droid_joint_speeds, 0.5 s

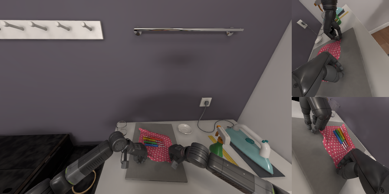R joints 43 46 -59 117 38 -67 36, 439 -139 239, 0 0 -100, 90 44 0, 0, tips 15 37 124, 16 56 125, 7 44 74, -10 40 66, -21 39 59. L joints 41 30 -50 104 60 -71 -17, 427 46 239, 1 0 -100, -36 93 0, 0, tips 15 -38 124, 16 -56 125, 6 -44 74, -10 -41 66, -21 -39 59. Torso joints 326. Base. Camera 94 3 821, 89 4 -45, 4 -100 0

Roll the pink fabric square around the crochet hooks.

[-0.02, 0.02, 0.00, 0.04, -0.01, 0.00, 0.02, 1.00, 0.000, 0.000, 0.000, 0.000, 0.000, 0.000, 0.000, 0.000, 0.000, 0.000, 0.000, 0.000, 0.000, 0.000, 0.000, -0.01, 0.01, 0.00, 0.04, 0.00, -0.01, 0.03, 1.00, 0.000, 0.006, 0.001, -0.001, -0.008, 0.000, 0.000, 0.000, 0.000, 0.000, 0.000, 0.000, 0.000, 0.000, 0.000, 0.000, 0.000, 0.000, 0.000]
